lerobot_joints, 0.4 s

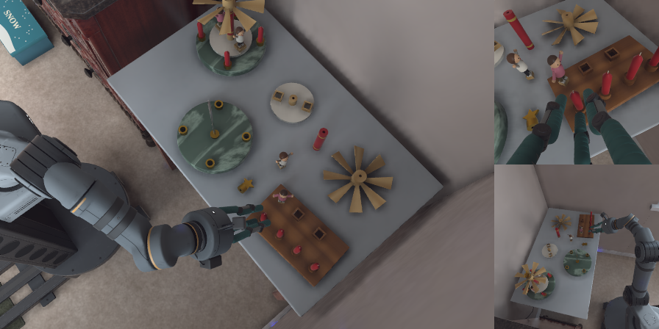R joints 52 23 24 94 38 60 41, 460 -531 75, 70 -17 -69, 13 -92 36, 30. Torso joints 510. Camera 323 -652 1051, 20 23 -95, 77 -63 0
{"j1.pos": 51.8, "j2.pos": 23.2, "j3.pos": 23.6, "j4.pos": 93.9, "j5.pos": 38.3, "j6.pos": 59.8, "j7.pos": 41.0, "grip.pos": 23, "t1.pos": 509.7}

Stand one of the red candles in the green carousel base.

{"j1.pos": 51.3, "j2.pos": 23.3, "j3.pos": 24.2, "j4.pos": 94.2, "j5.pos": 39.3, "j6.pos": 58.7, "j7.pos": 40.6, "grip.pos": 23, "t1.pos": 509.7}
